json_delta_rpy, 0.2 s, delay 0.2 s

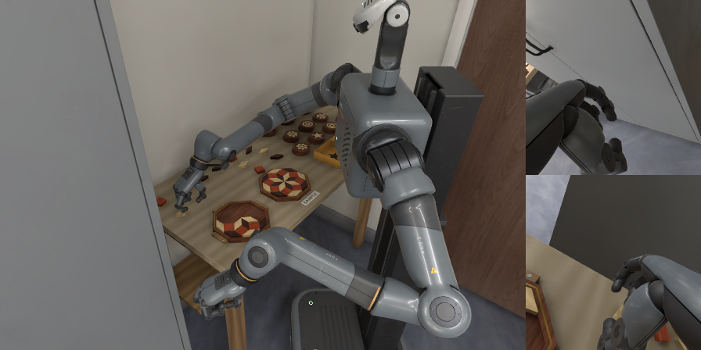R 589 -57 54, -2 1 -100, 74 67 -1, 23, tips 17 20 108, 26 74 109, 6 44 75, -13 40 67. L 446 364 106, 0 1 -100, -98 -18 -1, 13, tips 17 -26 108, 26 -67 109, 6 -44 74, -13 -40 67. Base. Camera 331 872 868, 2 -80 -59, -100 -1 -1

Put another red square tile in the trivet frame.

{"right": {"position": {"x": 41.1, "y": -23.7, "z": -1.9}, "rotation": {"roll": -0.2, "pitch": 0.0, "yaw": 0.6}}}
